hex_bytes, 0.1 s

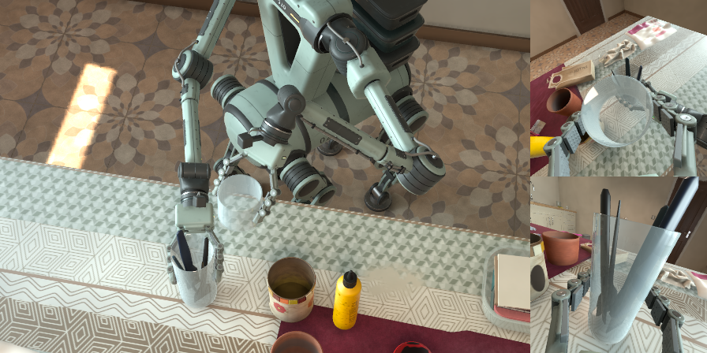R -182 1689 845, 4 18 -98, -100 0 -4, 83. L -84 1527 928, -45 68 -58, -79 0 62, 95. Camera 1781, -2 84 55, 100 2 0

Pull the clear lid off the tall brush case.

8008018008008008005D66ED7E188480080080043B
